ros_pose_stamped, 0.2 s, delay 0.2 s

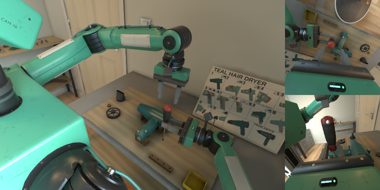R 471 -176 176, -17 99 1, 99 17 -1, 26. L 472 -170 300, -1 0 -100, -18 98 0, 52. Base. Camera 39 -394 651, 64 51 -58, 63 -77 2
right_pose: {position: {x: 0.4714, y: -0.1761, z: 0.1765}, orientation: {x: -0.456, y: -0.538, z: -0.454, w: 0.544}}
right_gripper: {position: 0.0263}
left_pose: {position: {x: 0.4723, y: -0.1696, z: 0.3004}, orientation: {x: 0.091, y: -0.996, z: 0.001, w: 0.007}}
left_gripper: {position: 0.0517}
base: {forward: 0.0000, left: 0.0000, turn_left: 0.000}

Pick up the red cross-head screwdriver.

right_pose: {position: {x: 0.4713, y: -0.1754, z: 0.1765}, orientation: {x: -0.456, y: -0.539, z: -0.453, w: 0.544}}
right_gripper: {position: 0.0000}
left_pose: {position: {x: 0.4741, y: -0.1765, z: 0.2964}, orientation: {x: 0.087, y: -0.996, z: 0.002, w: 0.007}}
base: {forward: -0.0001, left: 0.0002, turn_left: 0.000}
